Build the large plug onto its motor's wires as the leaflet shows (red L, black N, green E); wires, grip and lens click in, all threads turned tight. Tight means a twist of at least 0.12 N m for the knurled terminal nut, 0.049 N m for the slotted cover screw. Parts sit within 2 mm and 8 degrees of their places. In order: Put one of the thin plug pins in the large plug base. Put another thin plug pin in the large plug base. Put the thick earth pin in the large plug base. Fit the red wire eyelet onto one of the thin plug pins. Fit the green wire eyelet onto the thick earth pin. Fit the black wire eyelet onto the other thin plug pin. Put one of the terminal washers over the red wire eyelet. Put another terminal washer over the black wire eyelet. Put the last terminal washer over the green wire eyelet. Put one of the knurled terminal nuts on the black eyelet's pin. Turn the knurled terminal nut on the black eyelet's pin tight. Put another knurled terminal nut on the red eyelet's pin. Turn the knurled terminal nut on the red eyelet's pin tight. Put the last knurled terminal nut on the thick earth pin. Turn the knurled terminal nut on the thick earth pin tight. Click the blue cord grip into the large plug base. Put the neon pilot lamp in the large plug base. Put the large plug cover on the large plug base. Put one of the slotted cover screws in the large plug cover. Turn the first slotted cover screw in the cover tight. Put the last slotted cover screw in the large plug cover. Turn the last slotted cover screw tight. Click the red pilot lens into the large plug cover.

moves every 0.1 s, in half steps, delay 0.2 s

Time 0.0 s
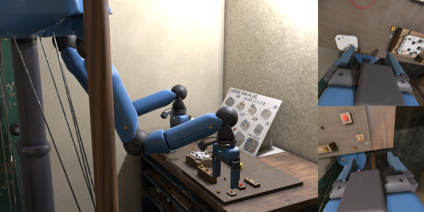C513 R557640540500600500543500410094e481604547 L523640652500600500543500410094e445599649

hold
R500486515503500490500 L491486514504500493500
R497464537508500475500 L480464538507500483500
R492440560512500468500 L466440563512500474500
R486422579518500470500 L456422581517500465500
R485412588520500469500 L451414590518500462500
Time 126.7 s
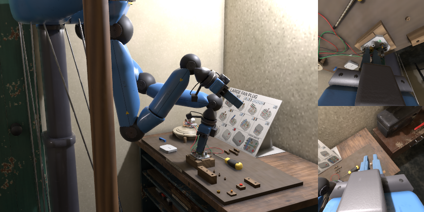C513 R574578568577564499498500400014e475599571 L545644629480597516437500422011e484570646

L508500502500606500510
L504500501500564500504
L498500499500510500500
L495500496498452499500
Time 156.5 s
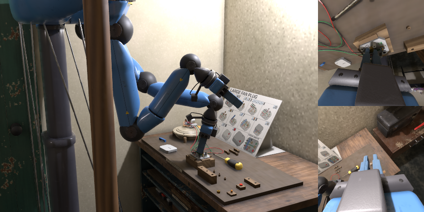C513 R574577568577564499498500400014e475599571 L545644628475597506476500403011e486568648

L502500507500592500500
L503500505500602500500
L505500506500604500500
L505500504499604502500
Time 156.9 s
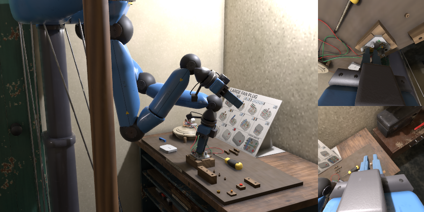C513 R574578568577564499498500400014e475599571 L546644629481597518432500426011e483571646

L504500501499582502500
L501500498500540500500
hold
hold
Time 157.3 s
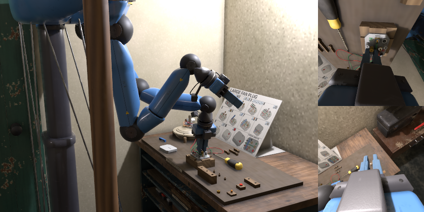C513 R574578568577564499498500400014e475599571 L547644630495596526402500482011e477576646

L497500497499502502510
L497500497499502502503
L497500497498492499500
L493500496498456499500
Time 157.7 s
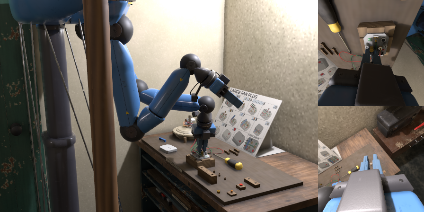C513 R574578568577564499498500400014e475599571 L547644630496596526401500484011e477576646

L492498498500418500500
L492498498499402502500
L493500496499398502500
L494500494500398500500
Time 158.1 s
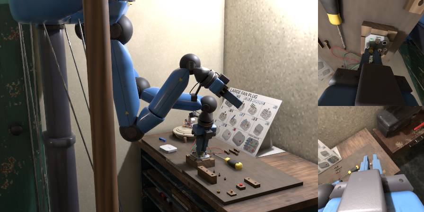C513 R574578567577564499498500400014e475599571 L546644629486597522417500445014e482571646

L494498492500398500500
L496498492500396500500
L499498491500404500486
L499498496500442500500
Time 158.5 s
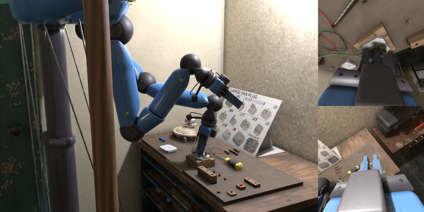C513 R574578568577564499498500400014e475599571 L545644628474596505480500402014e486569649

L501500498500480500500
hold
hold
hold
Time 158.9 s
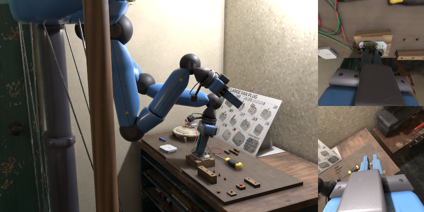C513 R574577568577564499498500400014e475599571 L545644627474596496517500401014e485570651

hold
hold
L499498502500506500500
L499498504500538500500
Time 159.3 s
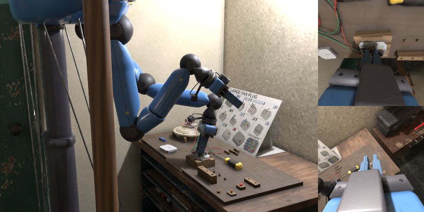C513 R574578568577564499498500400014e475599571 L545644627474596496517500401011e485570651

L498500506500574500500
L500498506500588500500
L502498507500590500500
L505498506498590499500
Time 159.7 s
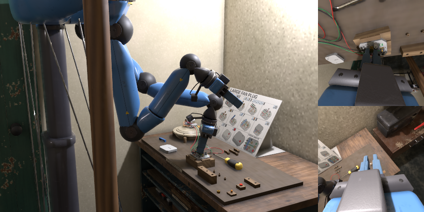C513 R574578568577564499498500400014e475599571 L545644628474596505479500402011e486568648

L505498504498590499500
L508498502498592499500
L506500502500584500500
L502500501500552500500
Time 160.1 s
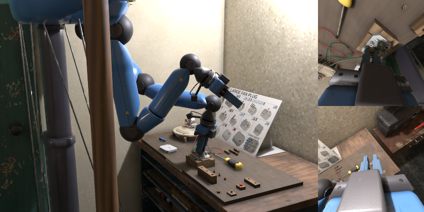C513 R574578568577564499498500400014e475599571 L546644629483597520422500438011e481572646

hold
hold
hold
L497500497500500500510
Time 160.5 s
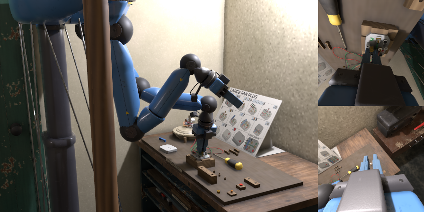C513 R574578568577564499498500400014e475599571 L546644630491596525406500465011e479574646

L497500497500500500504
hold
hold
hold
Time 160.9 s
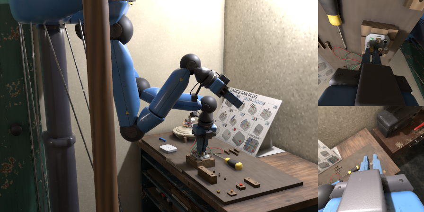C513 R574578568577564499498500400014e475599571 L546644630491596525406500465015e479574645

hold
hold
hold
R491536495491486510505 L500488500
R480576490483470522500 L499476504499498497500
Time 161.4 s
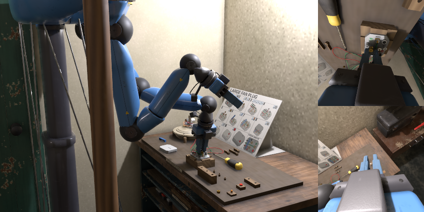C513 R574578568577564499498500400014e475599571 L546644630491596525406500465015e479574645

R471606485478456531500 L494466521500490492500
R465622483475444534500 L487458542503482484500
R465624483478442531500 L480452565503472476500
R467616486483444528500 L475446582503464470500
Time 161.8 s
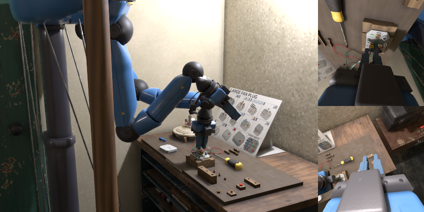C513 R570596565563577508525489404019e469600571 L545638633494597524408504460015e473580649

R465618485485440527500 L471442594502458465500
R464626482489434528500 L469436601500454460500
R464626481494432525500 L468432605498452458500
R466616481498436520500 L469432606496452459500
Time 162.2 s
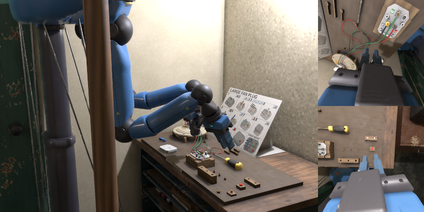C513 R562623562538590521568488428019e469600570 L540626651511596526426525437015e457591659

R474592488502452515500 L469432606492454458500
R485564493501474509500 L467430607490454457500
R493536496499488502500 L467428607486454456500
R496514499 L466428609484456455500
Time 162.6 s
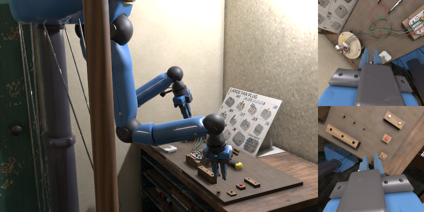C513 R556646558514594532592500462019e474599568 L533611674532591528464539415015e443597667

L466428609482458457500
L467428607478460456500
L470428604478462456500
L471428602476462457500
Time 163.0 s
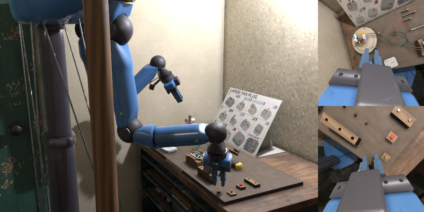C513 R555650558512594532594500465019e473599568 L526595698551581529506531405015e434599672

L472436592476468461500
L474448578481476467500
L483466549488484479500
L494486519494492492500
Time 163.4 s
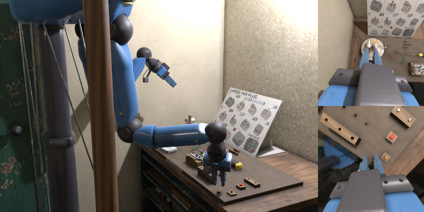C513 R555650558512594532594500465019e473599568 L519580719567568530536506407015e431599676

hold
hold
hold
hold
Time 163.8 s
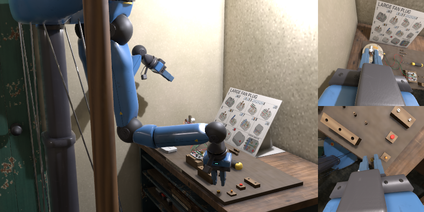C513 R555650558512594532593500465019e473599568 L518577723570565531541500409015e432599677

R498514499
R498530499
R498530499
R500522500
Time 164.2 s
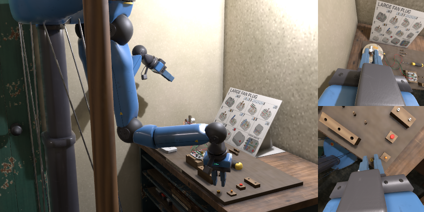C513 R555652558512594532593500464019e473599568 L518577723570565531541500409015e432599677

R500512500
hold
hold
R500498500500500500487
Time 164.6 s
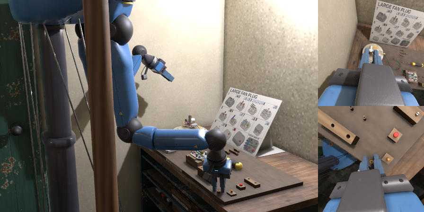C513 R555656558512594532594500465019e473599568 L518577723569565531541500409015e432599677

hold
hold
hold
hold
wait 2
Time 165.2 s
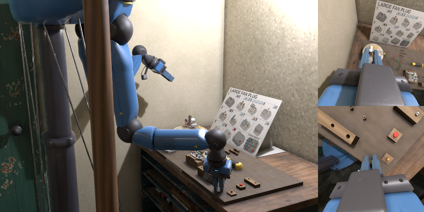C513 R555656558512594532594500465011e473599568 L518577723569565531541500409015e432599677

hold
R500488500
R499474502
R496460513497492501500
R491448531497482501500
R487434555497468501500
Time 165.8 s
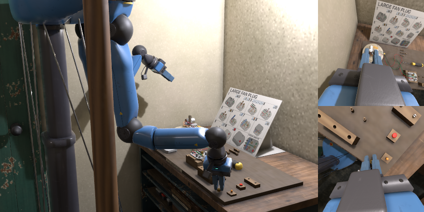C513 R555652559512594532594500465011e473599568 L518577723569565531541500409015e432599677

R482426578496456501500
R479444602496450501500
R474470620499450502500
R473488628501450503500
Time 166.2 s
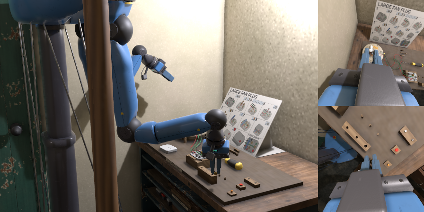C513 R552638572504595530600499491011e473599570 L518577723569565531541500409015e432599676

R472496630501450503500
R472500630504450501500
R471504627506452502500
R474510618506456502500
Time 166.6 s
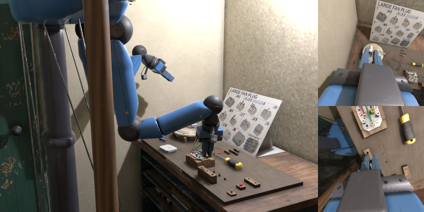C513 R547635597492596528597501525011e474599572 L518577723569565531541500409015e432599676

R479516602506462502500
R486524567506474502500
R492528533504486501500
R498518514
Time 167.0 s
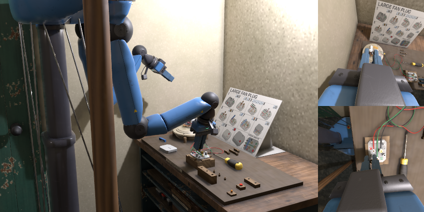C513 R541638624481595527582500557011e480598578 L518577723569565531541500409015e432599676

hold
L498498499
hold
hold
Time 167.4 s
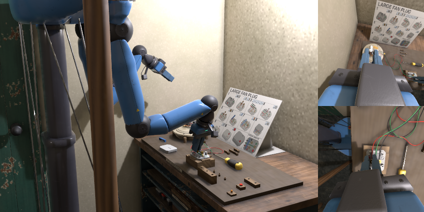C513 R540641627480594527580500560011e480598578 L518577723569565531541500409015e432599677

hold
R500502500
R501506498501500503500
R499508497
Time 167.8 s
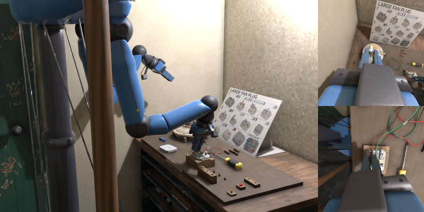C513 R540641627480594527580500560011e480598578 L518577723569565531541500409015e432599677

R500508500
L500500500
hold
hold
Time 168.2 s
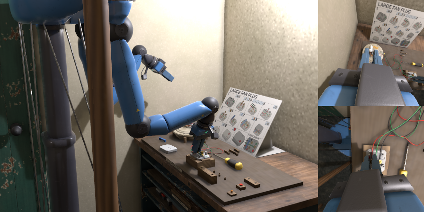C513 R540643627479594528580500560011e480598578 L518577723569565531541500409015e432599677

R500500500501508498500
R500502500501522498500
R504502501498556499500
R506502502497590501500
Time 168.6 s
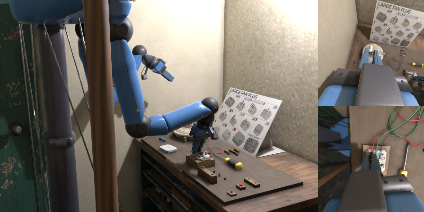C513 R540643627480594528581500558011e480598578 L518577723569565531541500409015e432599677

R508502502500606500500
R508502500500610500500
R507502498500608500500
R507502498502606501500
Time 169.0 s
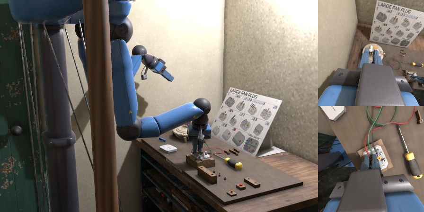C513 R542643627503594534600500492011e468600573 L518577723570565531541500409015e432599677

R508502496502602501500
R506502494500598500510
R503500497500568500504
R501500498502524501500
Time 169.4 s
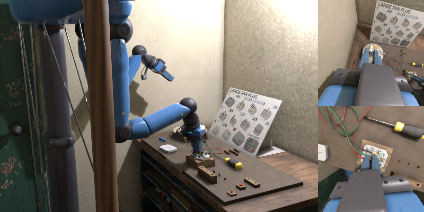C513 R543643626526594522564500423011e462600570 L518577723570565531541500409015e432599677

R499500502502470501500
R496498505500424500500
R494498505500404500500
R492500504500398500500
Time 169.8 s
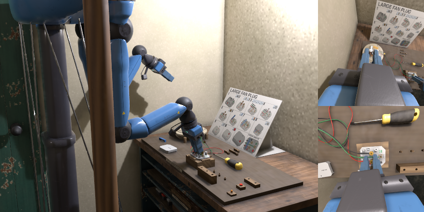C513 R543644626527594521562500422015e462600570 L518577723569565531541500409015e432599677

R492500504500396500500
R493498502500392500500
R492498500500388500500
R490500497500388500500
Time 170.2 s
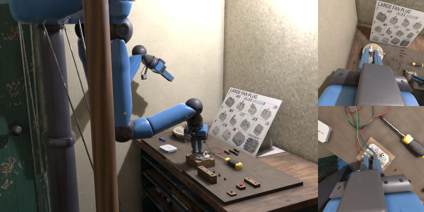C513 R542643627504594534599500488015e470599574 L518577723570565531541500409015e432599677

R492500498500406500492
R496498499500454500500
R500498500498508499500
R504500501498562499500
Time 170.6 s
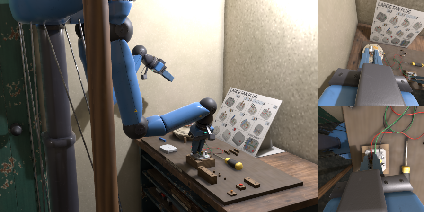C513 R540643627480594528582500558015e480598578 L518577723569565531541500409015e432599677

R506500502501598498500
R508500500501612498500
R508500500500612500500
R509500499500608500500
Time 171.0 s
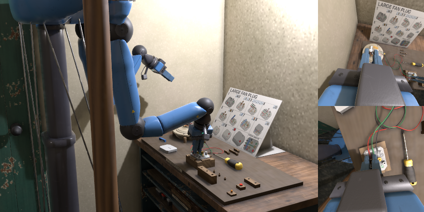C513 R541643627493594533598500520011e473599575 L518577723569565531541500409015e432599677

R507500498502604501500
R506500495502602501500
R506500494500596500510
R503500497500560500504
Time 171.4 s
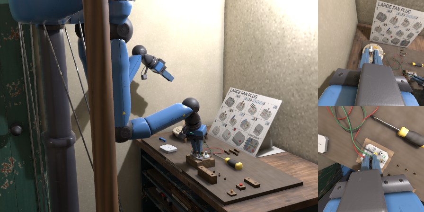C513 R543643627523594525575500434011e462600570 L518577723569565531541500409015e432599677

R500500500502514501500
R499500504502460501500
R496500505500418500500
R494498505500402500500
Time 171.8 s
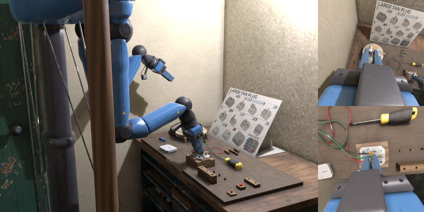C513 R544643626529594518552500415015e462600570 L518577723570565531541500409015e432599677

R492498504500398500500
R491500503500396500500
R491500501500392500500
R492500500500388500500
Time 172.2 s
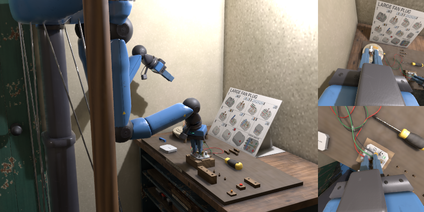C513 R542643627510594533596500473015e467600573 L518577723570565531541500409015e432599677

R492500498500388500500
R495498496500416500492
R497498497500462500500
R500500500498520499500
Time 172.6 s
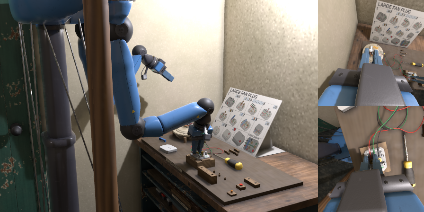C513 R541643627482594530586500551015e479598578 L518577723569565531541500409015e432599677

R503500503498574499500
R506500502500602500500
R508498502502610501500
R508500500500610500500
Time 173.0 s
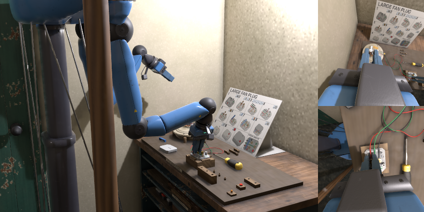C513 R541643627488594531593500536011e476599576 L518577723569565531541500409015e432599677

R509500499500608500500
R508500496500604500500
R506500495500602500500
R506498495501592498510
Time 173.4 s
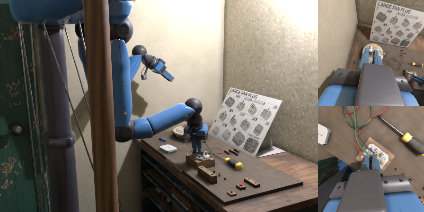C513 R543644627518594528585500447011e463600570 L518577723569565531541500409015e432599677

R503498497503552499504
R500500500502502501500
R499500504499450502500
R496500505500414500500
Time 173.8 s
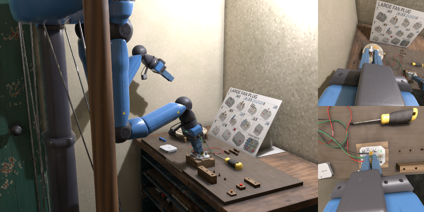C513 R544643626530594516548500412011e462600569 L518577723569565531541500409015e432599677

R492500506502402501500
R491500503500398500500
R493498502500394500500
R491500501500390500500
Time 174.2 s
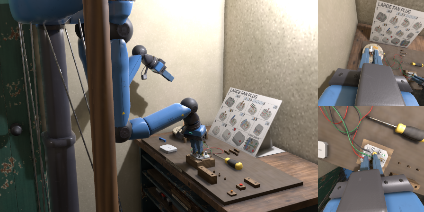C513 R542644627514594531590500457015e465600572 L518577723570565531541500409015e432599677

R492500500500388500500
R492498498500390500492
R494498498500424500500
hold
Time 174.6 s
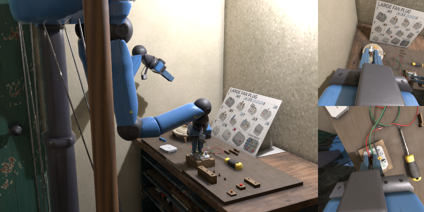C513 R541644627487594532592500539015e478599577 L518577723569565531541500409015e432599677

R500500500500532500500
R504500501500582500500
R506500502500606500500
R508500500500612500500
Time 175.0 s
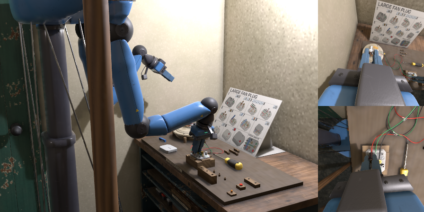C513 R541643627485594531591500542011e475599576 L518577723569565531541500409015e432599677

R509500499500610500500
R509500499500606500500
R508500496500604500500
R506500495500602500500
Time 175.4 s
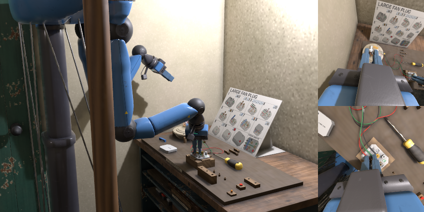C513 R543643627514594531592500461011e464600571 L518577723570565531541500409015e432599677

R504500495502586501500
R501500496502546501500
hold
R500500500
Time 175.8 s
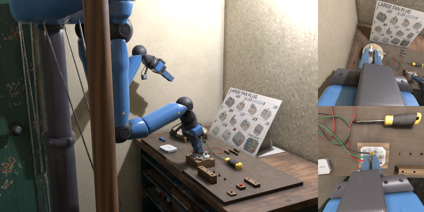C513 R544643626530594516547500412011e462600569 L518577723569565531541500409015e432599677

hold
R500500500500500500510
R500500500500498500504
R499500502500478500500
R496500505500440500500
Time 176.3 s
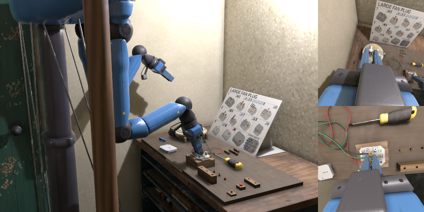C513 R544643626530594516546500411011e462600570 L518577723570565531541500409015e432599677

R494500505500410500500
R494500505500400500500
R492500504500398500500
R491498501500394500500
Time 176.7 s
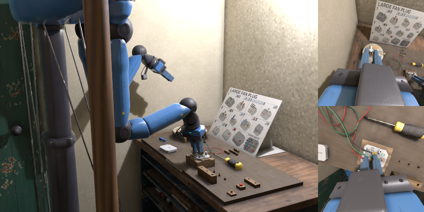C513 R543644627516594530588500452015e464600571 L518577723570565531541500409015e432599677

R492498500500390500500
R492500500500388500500
R492500498500392500492
R494498498500432500500
